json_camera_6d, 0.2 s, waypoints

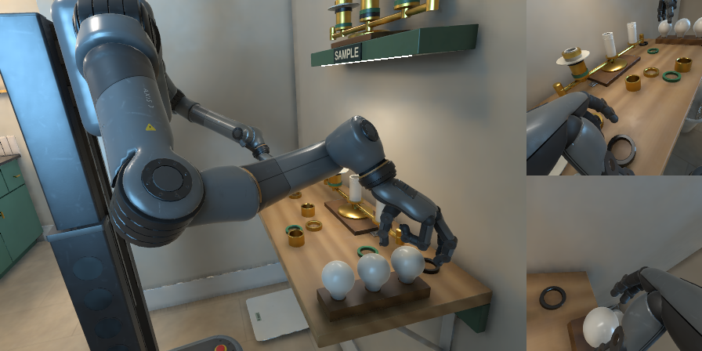R 270 130 536, 8 94 33, 79 14 -60, 76, tips 17 1 123, 28 93 125, 6 93 125, -13 40 66. L 33 51 1030, -8 100 -5, -94 -7 33, 47, tips 16 -3 123, 27 -89 124, 6 -44 75, -13 -40 66. Base. Camera 421, -9 -94 -33
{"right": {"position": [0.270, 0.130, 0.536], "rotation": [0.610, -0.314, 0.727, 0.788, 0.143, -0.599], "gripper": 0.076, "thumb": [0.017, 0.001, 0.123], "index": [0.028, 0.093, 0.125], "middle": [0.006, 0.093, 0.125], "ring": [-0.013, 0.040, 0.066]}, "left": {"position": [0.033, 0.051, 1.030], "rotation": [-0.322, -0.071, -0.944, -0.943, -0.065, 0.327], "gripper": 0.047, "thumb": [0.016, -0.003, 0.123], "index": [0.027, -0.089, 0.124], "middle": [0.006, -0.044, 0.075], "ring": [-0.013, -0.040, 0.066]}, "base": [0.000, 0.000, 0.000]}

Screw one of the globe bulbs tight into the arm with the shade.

{"right": {"position": [0.270, 0.141, 0.542], "rotation": [0.610, -0.313, 0.728, 0.788, 0.144, -0.599], "gripper": 0.054, "thumb": [0.017, 0.014, 0.123], "index": [0.027, 0.083, 0.125], "middle": [0.006, 0.081, 0.125], "ring": [-0.013, 0.040, 0.066]}, "left": {"position": [0.033, 0.052, 1.031], "rotation": [-0.322, -0.071, -0.944, -0.943, -0.065, 0.327], "gripper": 0.046, "thumb": [0.017, -0.003, 0.123], "index": [0.027, -0.088, 0.124], "middle": [0.006, -0.044, 0.075], "ring": [-0.013, -0.040, 0.067]}, "base": [0.000, 0.000, 0.000]}
